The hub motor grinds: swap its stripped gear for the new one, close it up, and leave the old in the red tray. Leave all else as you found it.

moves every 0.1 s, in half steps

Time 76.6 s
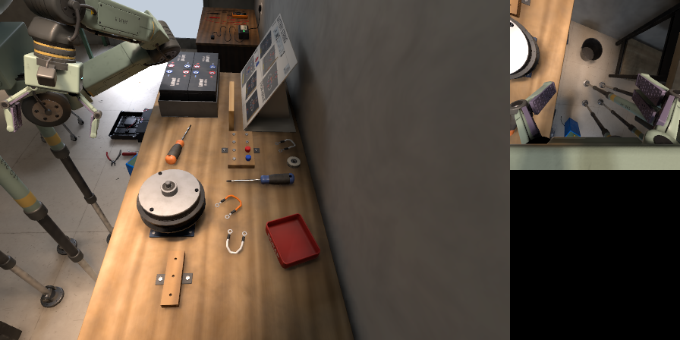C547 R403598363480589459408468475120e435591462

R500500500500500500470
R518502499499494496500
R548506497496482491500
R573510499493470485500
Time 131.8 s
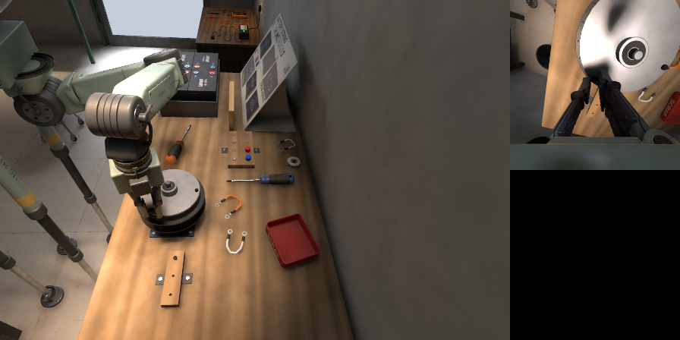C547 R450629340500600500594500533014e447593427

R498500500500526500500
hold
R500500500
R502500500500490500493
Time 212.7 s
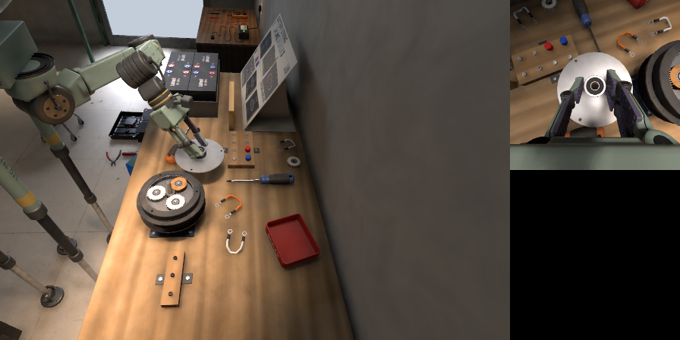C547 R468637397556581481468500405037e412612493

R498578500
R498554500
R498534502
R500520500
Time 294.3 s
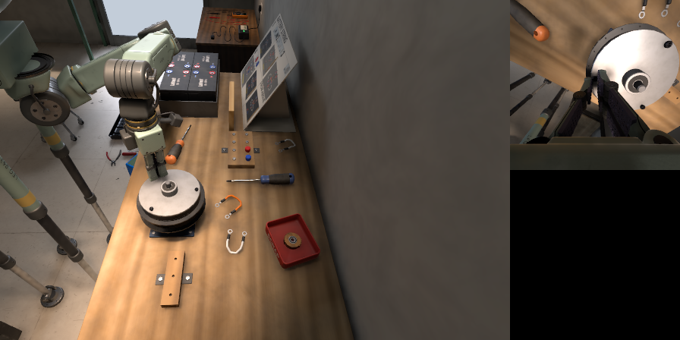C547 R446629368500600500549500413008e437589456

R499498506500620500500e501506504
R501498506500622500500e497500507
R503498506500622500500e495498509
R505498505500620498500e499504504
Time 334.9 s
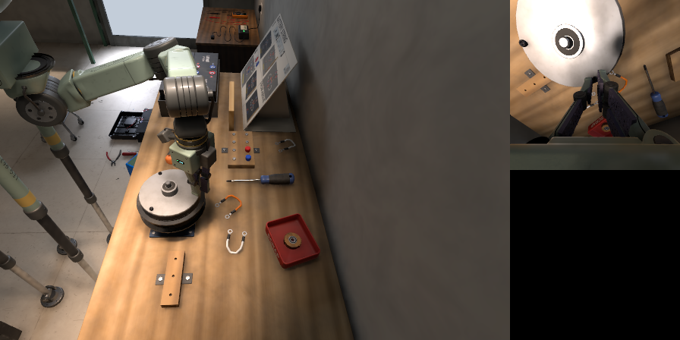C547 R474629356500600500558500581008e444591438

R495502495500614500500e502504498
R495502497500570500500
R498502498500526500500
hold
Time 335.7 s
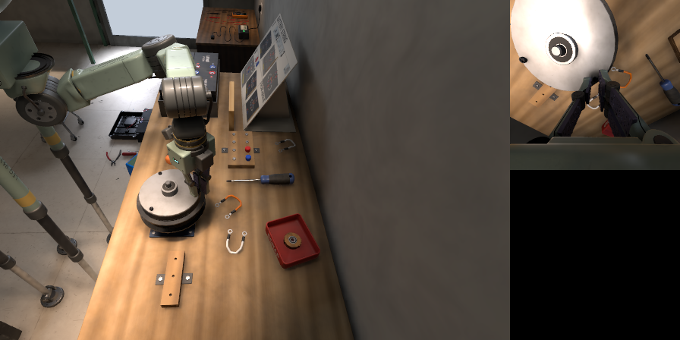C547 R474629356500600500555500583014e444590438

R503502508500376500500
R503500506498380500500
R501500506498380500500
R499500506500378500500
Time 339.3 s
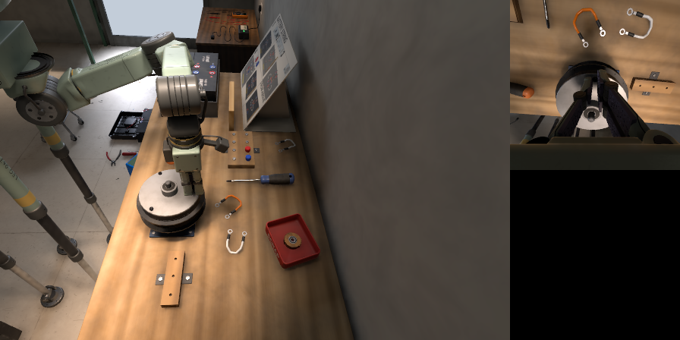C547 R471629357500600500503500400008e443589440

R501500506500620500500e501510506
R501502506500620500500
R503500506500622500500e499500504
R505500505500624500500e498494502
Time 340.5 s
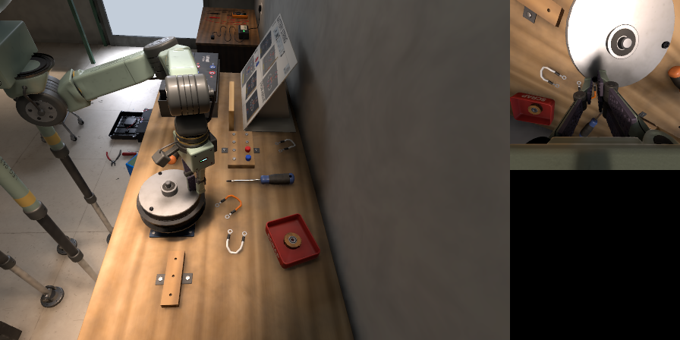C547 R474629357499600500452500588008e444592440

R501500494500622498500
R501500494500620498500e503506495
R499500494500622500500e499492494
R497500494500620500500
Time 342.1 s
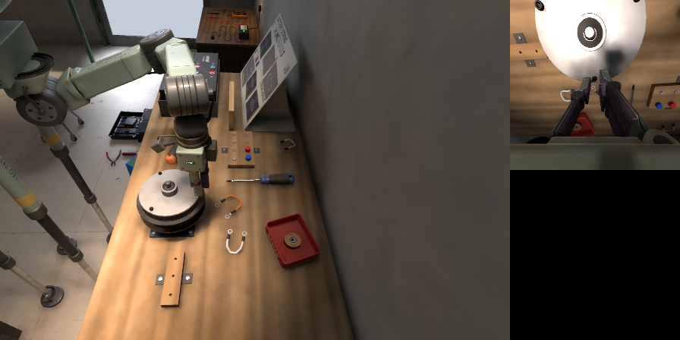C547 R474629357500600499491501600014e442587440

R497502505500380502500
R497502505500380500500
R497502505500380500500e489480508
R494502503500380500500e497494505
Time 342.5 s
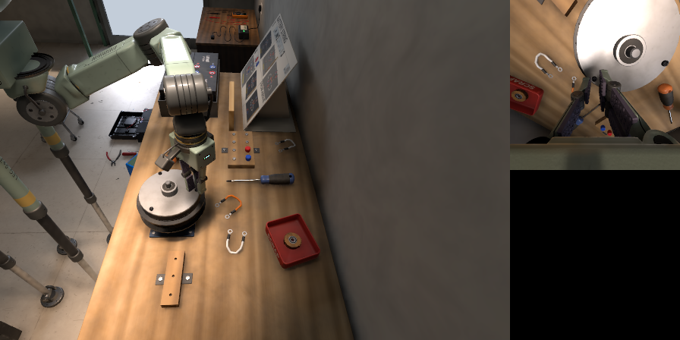C547 R473629358500600500417500556014e440582441

R496502501500378500500e499500504
R496502501500378500500e501504504
R494502501500378500500e501504504
R494502499500380500500e500504502
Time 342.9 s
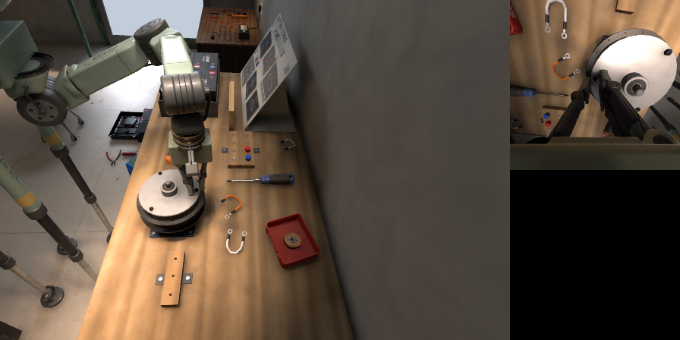C547 R472629358500600500404500470014e440582441

R495502497500378500500
R495502495500378500500e500500500
R497502494500378500500e502504500
R499502494498378500500e506510497
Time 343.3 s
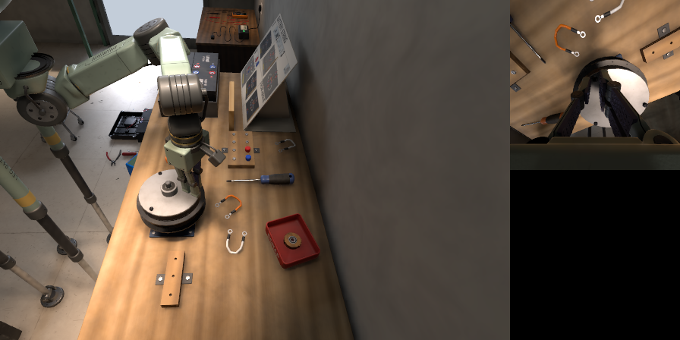C547 R471629357500600500463500407014e440581441

R499502494500378500500
R499502492500378500500e503502495
R501502492500382500500e503502493
R503502493500378500500e503504495
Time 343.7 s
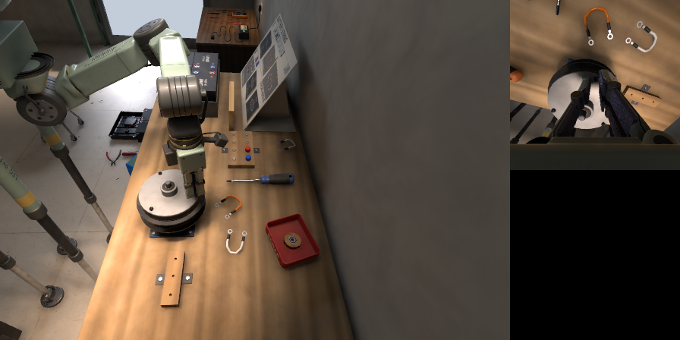C547 R471629356500600500549500413014e440581440

R503502495500378500500e501502496
R505502495500378500500
R508502497500380500500
R506502497500390500500e498494498
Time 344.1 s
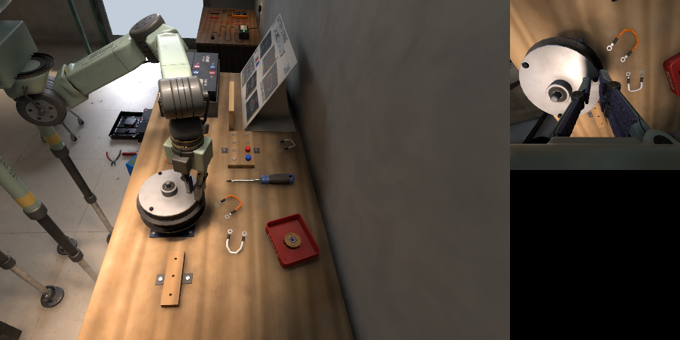C547 R472629355500600500599500484014e439578438

R504502499500430500500e506514501
R502502500498474500500
hold
hold
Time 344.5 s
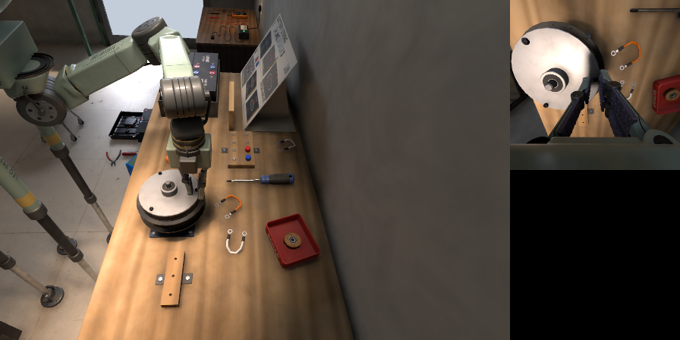C547 R473629355500600499600500505014e440580439

R498502500500550498493
R496502501500600498500
R494502503502622500500
R494502503502624500500
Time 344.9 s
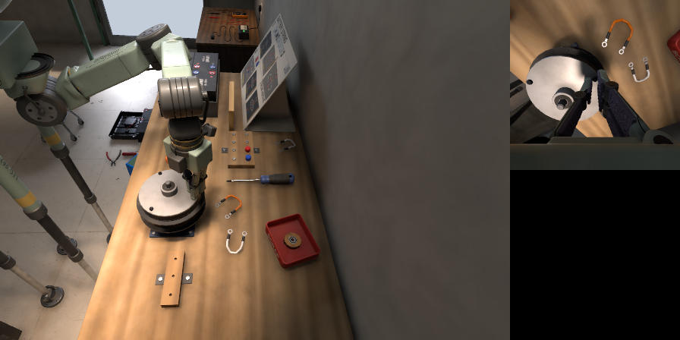C547 R472629355500600500581500441008e441584439

R495500505500620500500e513536504
R497500507500624500497
R497500507500620500500
R499500506500620500500e501506506
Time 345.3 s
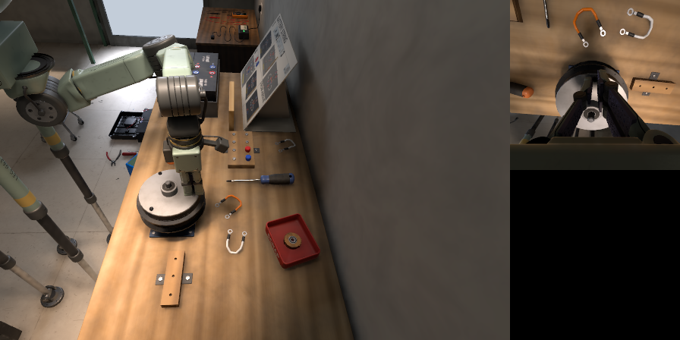C547 R471629356500600500504500400008e444590440

R501500506500622500500
R503500506500620500500e503510504
R503500506500620500500e497494505
R505500505500620500500
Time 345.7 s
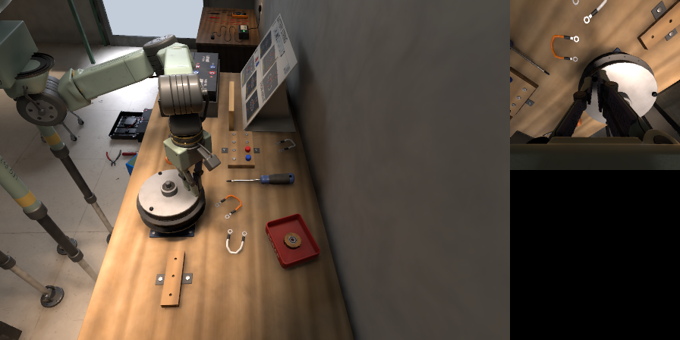C547 R472629358500600499425500433008e443591441

R507500503500622500500e500500500
R507500503500622500500e498494500
R506500501500622498500
R506500499500622498500e501500496
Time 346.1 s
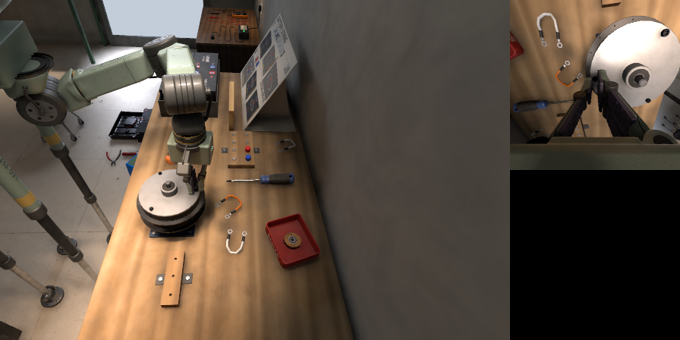C547 R473629358500600500401500517008e443591441

R506500497500624500500e499494496
R505500495500622500500
R505500495500622498500e501498494
R503500493500622498500e499496496
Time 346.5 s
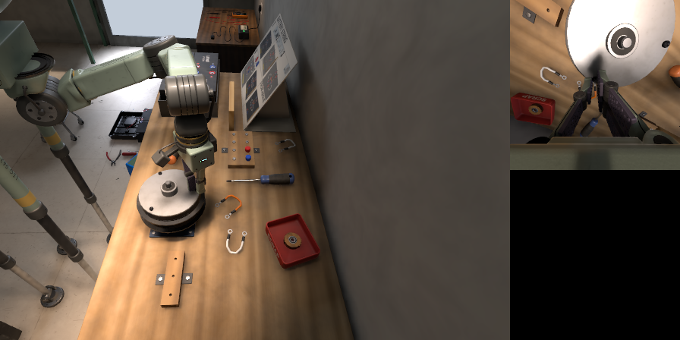C547 R474629357500600500452500588008e444591440

R501500494500620500500
R501500494500622500500e503502493
R499500494500622500500e499494496
R497500494500620498500
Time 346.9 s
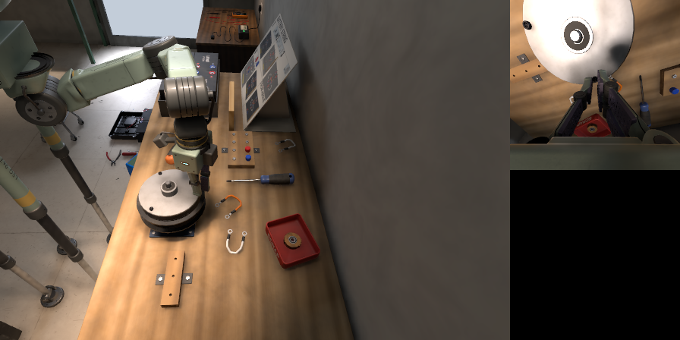C547 R474629356500600500539500592008e444591438

R495500495500622500500
R495500495500612500500
R495500497500572500500
R498500498500526500500
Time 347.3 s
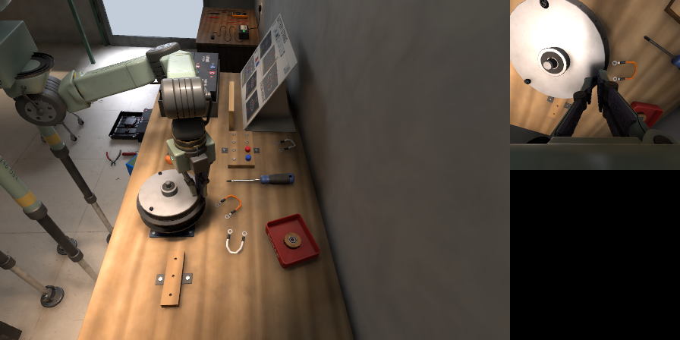C547 R474629355500600500586500551008e445594437

hold
R500500500
R500500500498492500506
R502500502498450500500
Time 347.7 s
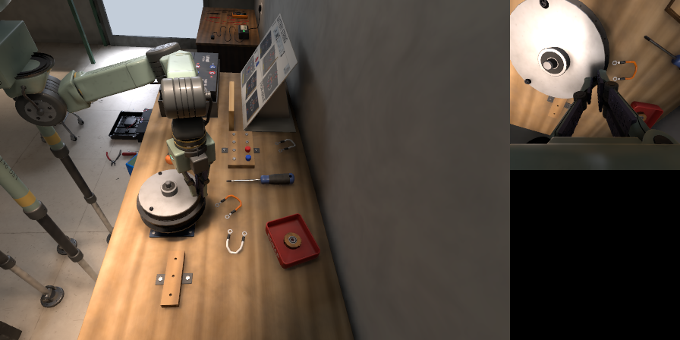C547 R474629355500600499584500555010e445594437

R503500504500406500500
R505502505500382502500
R503502508500378502500
R501502506500380500500
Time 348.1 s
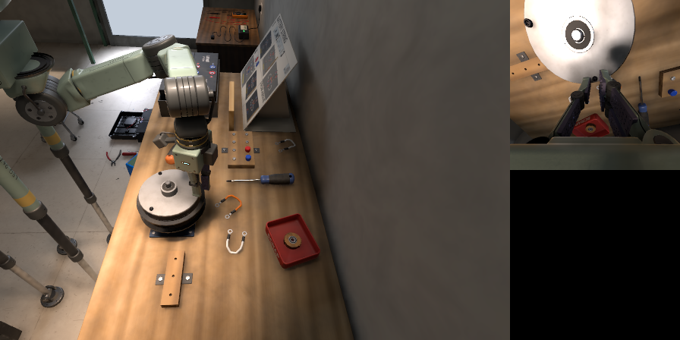C547 R474629356500600500514500599014e444590438

R499502506500380500500
R499502506500380500500
R497502507498380500500
R497502505500378500500e481464509
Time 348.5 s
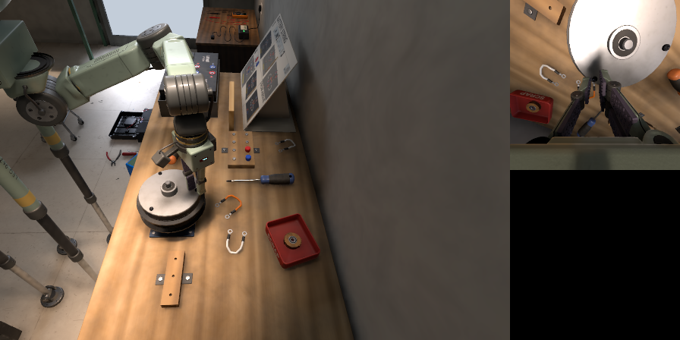C547 R474629358500600500431500573014e441584440

R494502503500380500500e491484506
R494502501500378500500
R496502501500380500500e499500504
R494502499500380500500e501504504
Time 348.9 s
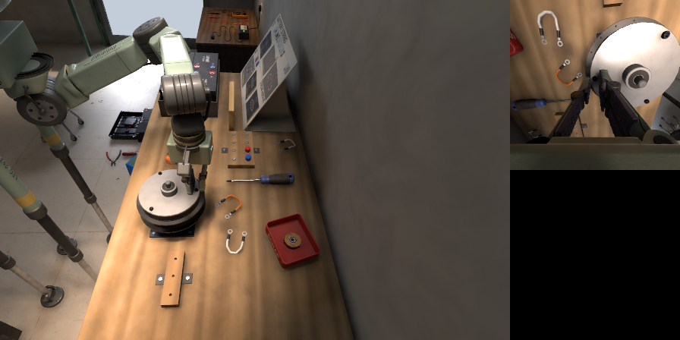C547 R472629358500600500400500492014e440581441

R494502499498380500500e503508504
R495502497500378500500e500502500
R497502494500380500500e504506497
R497502494500378500500e503502495
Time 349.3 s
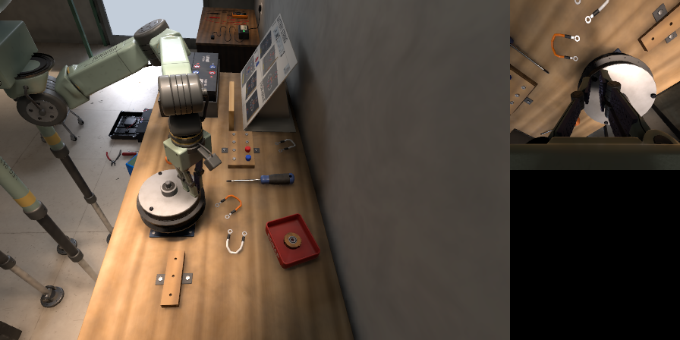C547 R472629357500600500444500417014e440582441

R497502494500380500500e498494498
R497502494500380500500e501500496
R499502494500378500500
R503502493500378500500e503502493
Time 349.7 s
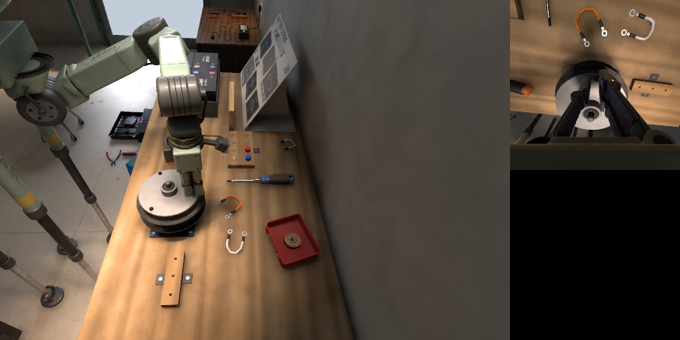C547 R471629356500600500529500404014e440581440

R503502493500380500500e503502493
R505502493498378500500e505510495
R505502495500378500500e501500496
R506502497500378500500
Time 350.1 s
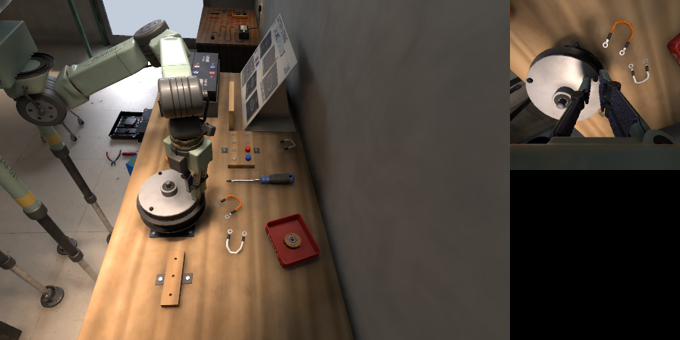C547 R472629355500600500593500462014e440582439

R506502497500386500500
R506502499500426500500
hold
hold
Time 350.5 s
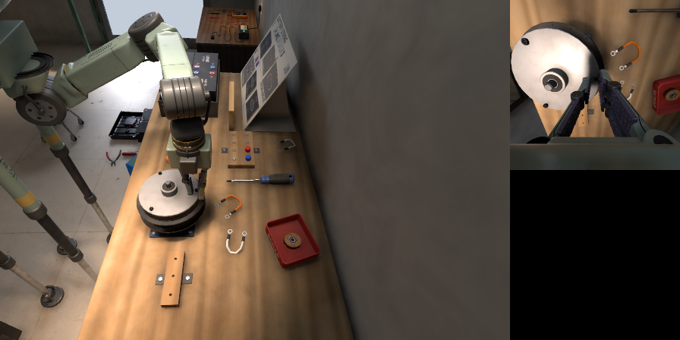C547 R473629355500600500600500505014e439577438

hold
R498502500500550500493
R494502501500600500500
R494502503500620500500e516538507
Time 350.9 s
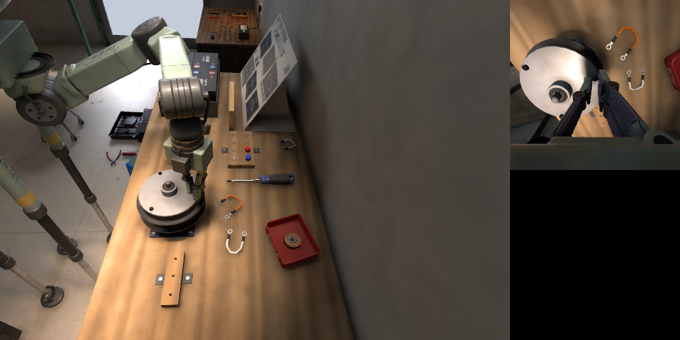C547 R472629355500600500592500460009e440580439

R495500505500620498500
R495500505500622500500
R497500507500622500500
R499500506500622500497
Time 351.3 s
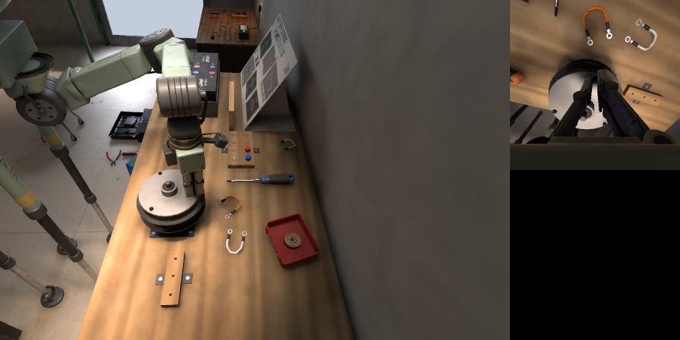C547 R471629356500600500526500403008e442587440

R499500506500620500500
R501500506500620500500
R503500506500622500500e501506504
R505500505500620500500
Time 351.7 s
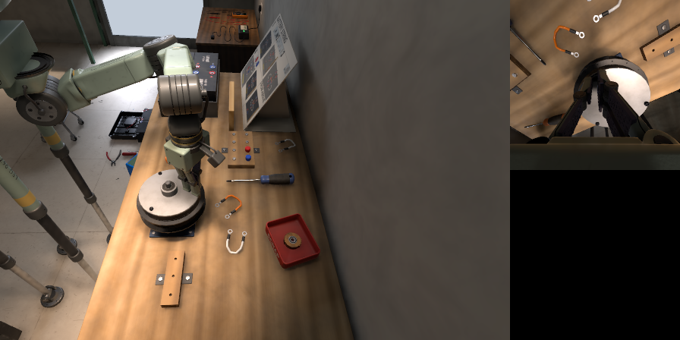C547 R471629358500600500441500419008e444591441

R505500505500620500500e496492503
R507500503500620500500
R506500501500620498500
R506500501500622498500e498494500
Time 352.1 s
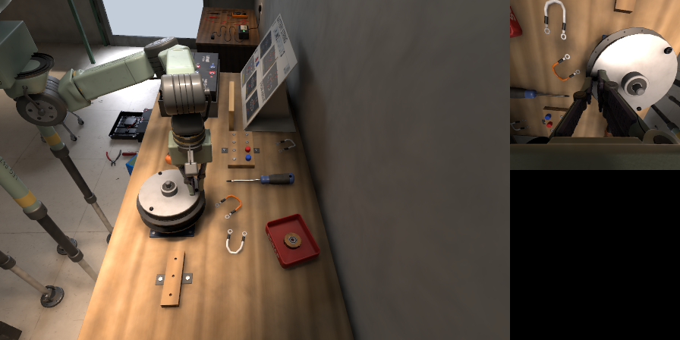C547 R473629358500600500400500495008e444592441

R506500499500622500500
R506500497500622500500e503506495
R505500495500622500500e499494496
R505500495500622498500
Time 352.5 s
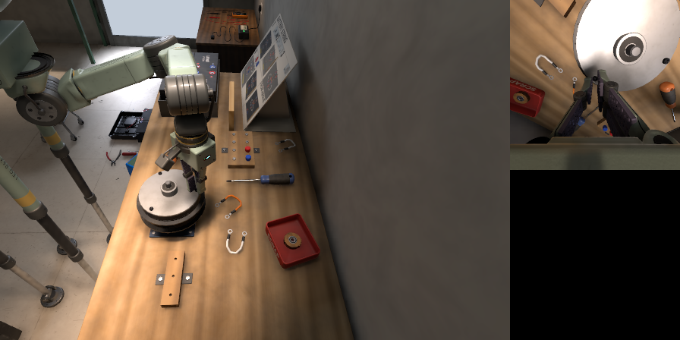C547 R474629358500600500434500575008e444591440

R503500493500620498500e503504493
R501500494500622500500e499494494
R501500494500622500500
R499500494500620500500e505510493
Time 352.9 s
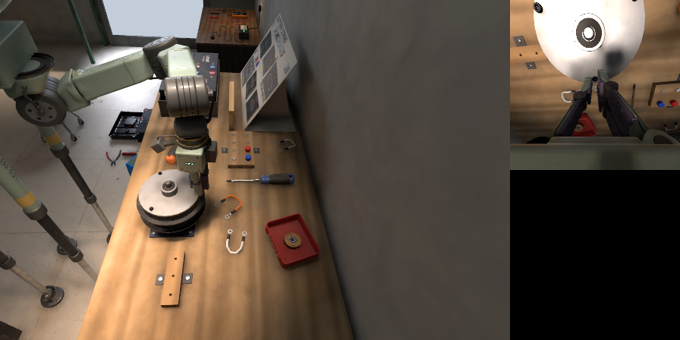C547 R474629356500600500518500598008e444591439

R497500494500622500500e499494496
R497500494500620500500
R495500495500612500500
R497500496498572500504
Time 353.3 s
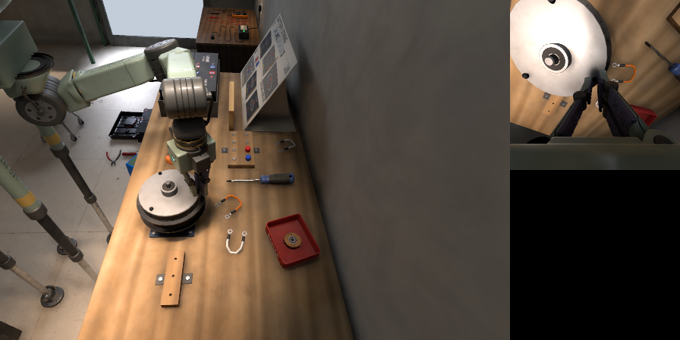C547 R474629355500600500584500554008e445592437

R498500498498526500500
hold
R500500500500500500500
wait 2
R500500500500500500510
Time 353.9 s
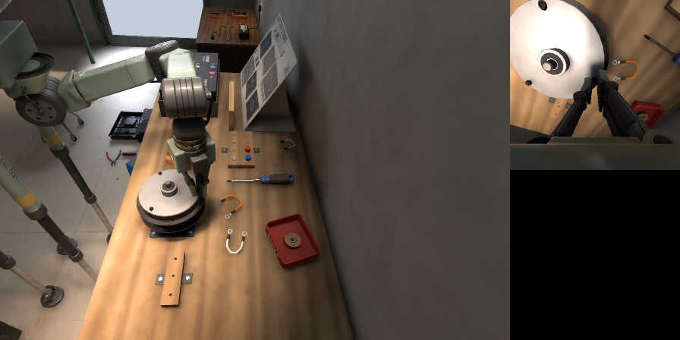C547 R474629355500600500587500550008e445593437

R500500500500500500507
hold
hold
R500496500500484500500
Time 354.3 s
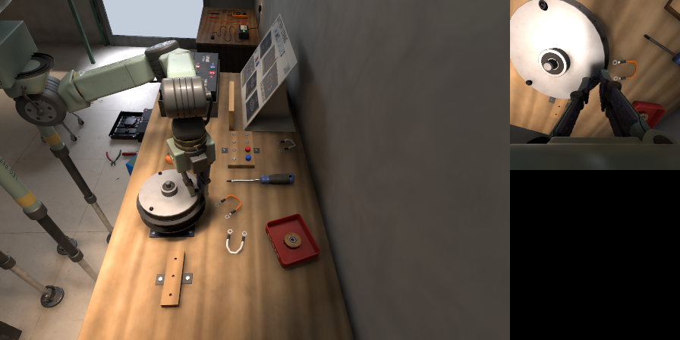C547 R473629355500600500587500550015e445593437

R502486502500458500500
R502478500500430500500
R503476493500406500500
R500484486500394500500
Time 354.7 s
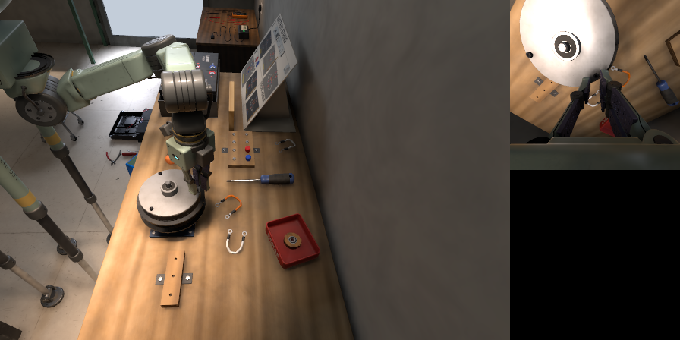C547 R474625355500600500554500584015e444588437

R498494480500392500500e489466486
R496498476500390500500
R492498479500390500500
R489500482500390500500
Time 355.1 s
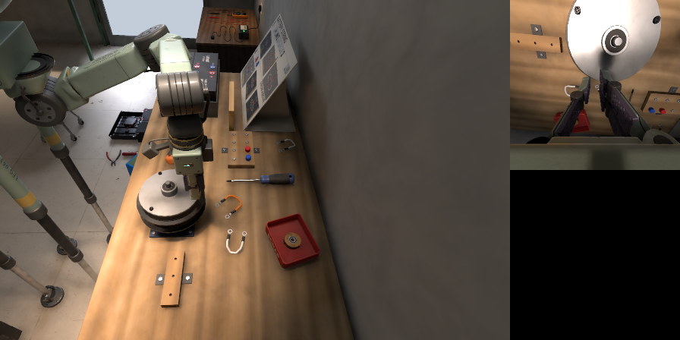C547 R473624350500600500476500597015e441582433

R485500482498390500500e497488492
R483500483500392500500e501496492
R481500483500390500500e501498492
R479500485500388500500e501500494
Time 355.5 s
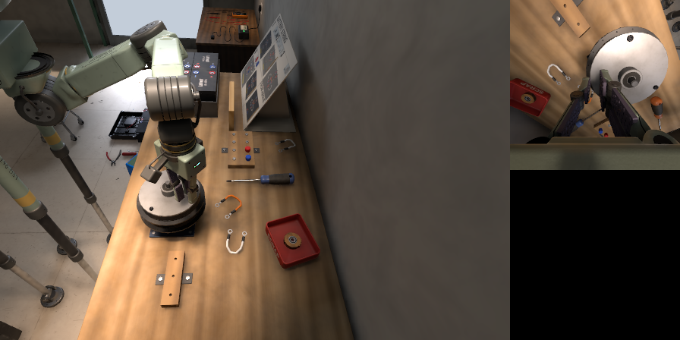C547 R469625347500600500413500550015e441579431

R477500486498388500500e501502496
R477500486500390500500e501502496
R475500486500390500500e501500494
R473500486500388500500e501500494
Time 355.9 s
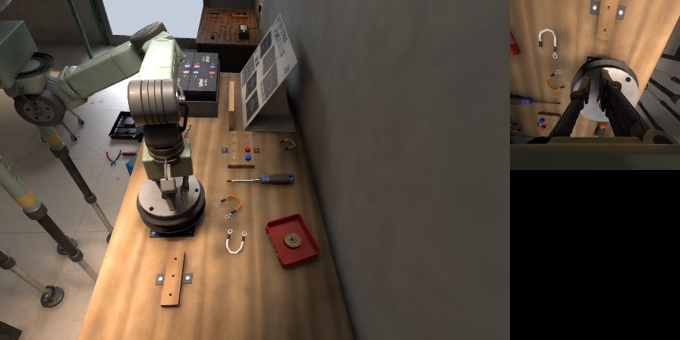C547 R464624344500600500404500471015e441580430

R471500487498388500500e501500494
R471500487498390502500e501502496
R474500488500390502500e501500494
R474500490500390500500e501500494
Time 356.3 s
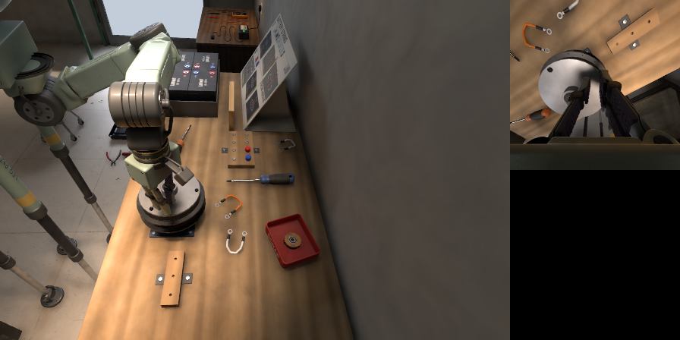C547 R458625341500600500457500410015e441580429

R472500493500390500500e500498498
R473500497500390500500e500500500
R473502499500388500500e504510501
R476504500500388502500e501502504
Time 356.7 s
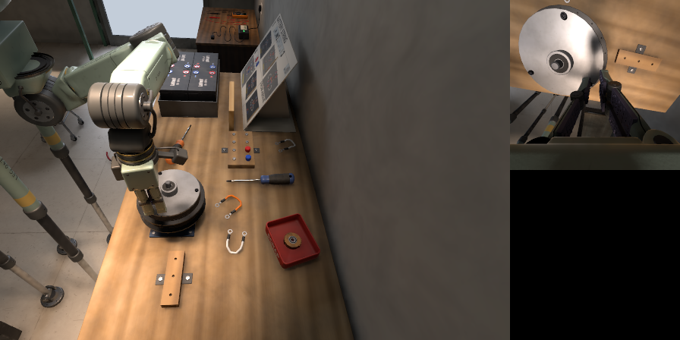C547 R452625340501600500535500406015e442580428

R476510500498386502500e501504504
R484512501500404500500e503506504
R494516499500428500500e500502502
R500516500500452500500e498496502
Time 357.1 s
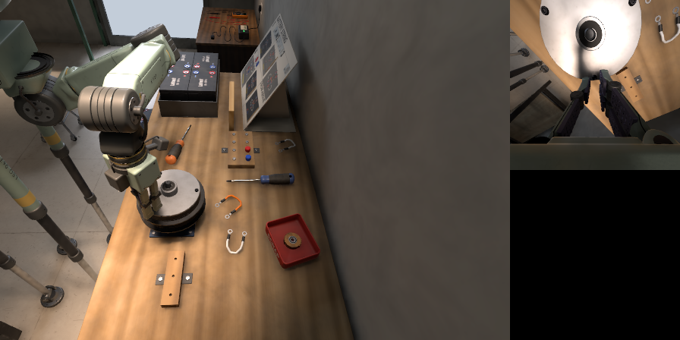C547 R449627340500600500587499451015e442580429

R500512500500468502500
R502506500500482500500
hold
hold
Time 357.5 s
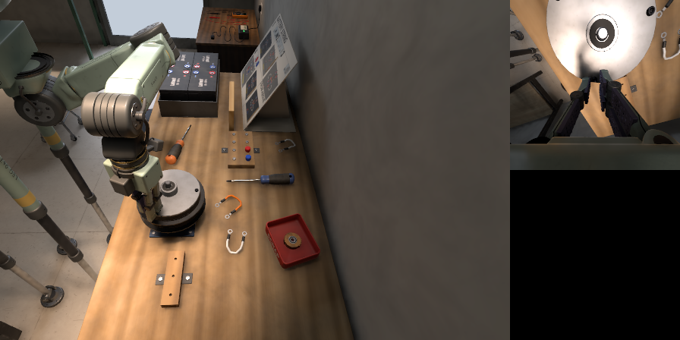C547 R449629340500600500594500466015e441580429

R500500500
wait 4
R500500500500500502492
R498500500500508502500
R496500501500548500500
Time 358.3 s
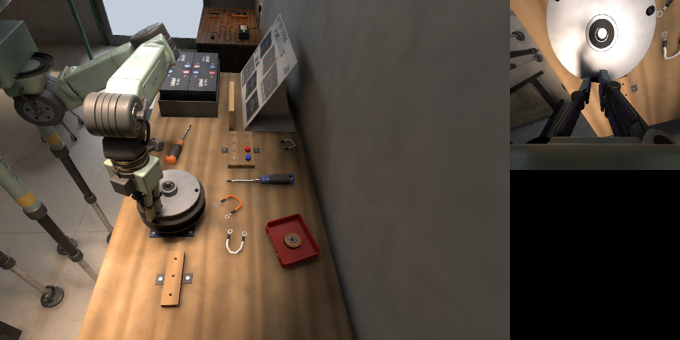C547 R449629340500600500593500464011e441580429

R494500503500592500500
R495500505500614500500
R495500505500620500500
R497500507500618500497e516544497
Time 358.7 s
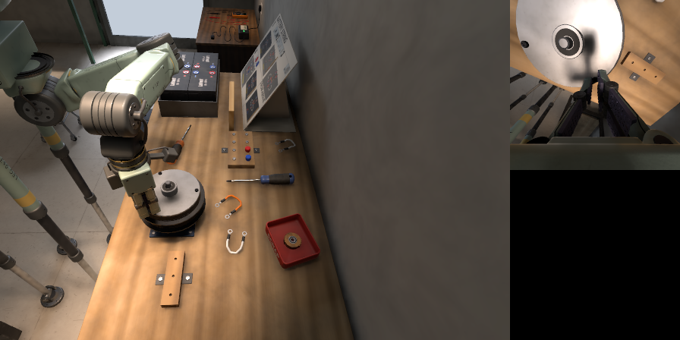C547 R448629341500600500542500409008e444586429

R497500507500616500500e512536500
R499500506500616502500e501506506
R501500506500620502500
R503500506500620500500e497494507
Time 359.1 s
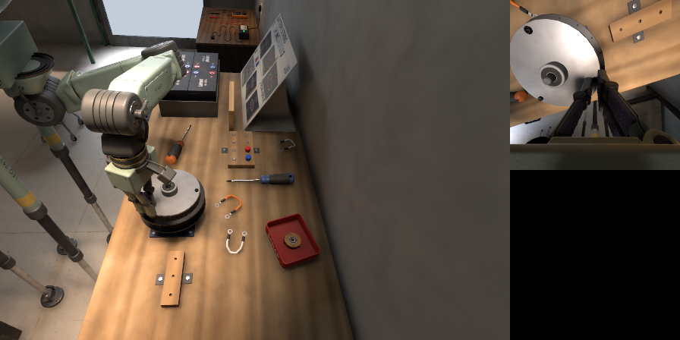C547 R448629342500600500458500409008e445591430

R503500506500618500500
R505500505500616500500e497492505
R505500503500620500500
R507500503500622500500e498496502
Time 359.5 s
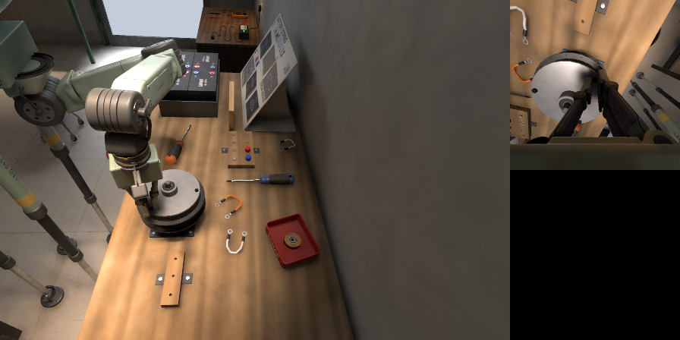C547 R449629343500600499403500475008e445590431

R506500501500618500500e500498498
R506500499500616500500e500498498
R506500497500616500500e499498496
R506500497500618498500
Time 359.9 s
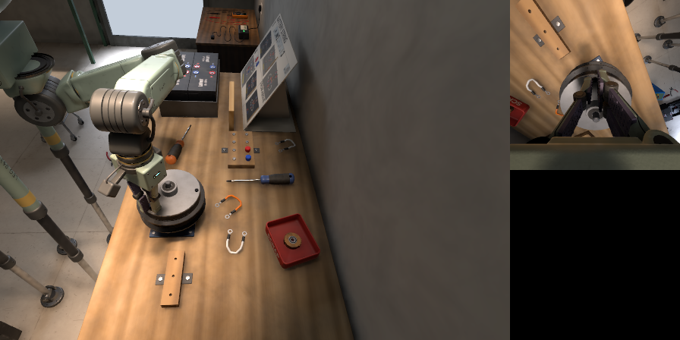C547 R450629343499600500418500557008e445590430

R503500495500620498500e501500494
R503500495500620500500e501498494
R501500494500618500500e499494494
R501500494500620500500e501498492
